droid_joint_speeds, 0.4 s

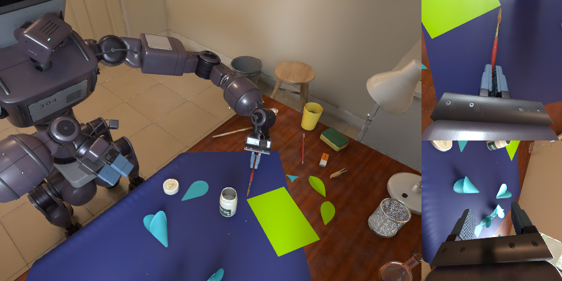R joints 109 63 -65 135 -133 80 -15, 643 -40 233, 67 31 -67, 61 29 74, 70. L joints 67 72 -35 76 -73 59 -59, 800 387 23, 28 -55 -79, -89 -45 -1, 6. Torso joints 94. Camera 1141 -223 841, -47 51 -71, 73 68 0

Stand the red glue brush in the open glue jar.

[0.00, 0.00, 0.00, 0.00, 0.00, 0.00, 0.00, 0.25, 0.05, 0.09, 0.03, 0.09, 0.02, 0.06, 0.09, 1.00, 0.000]
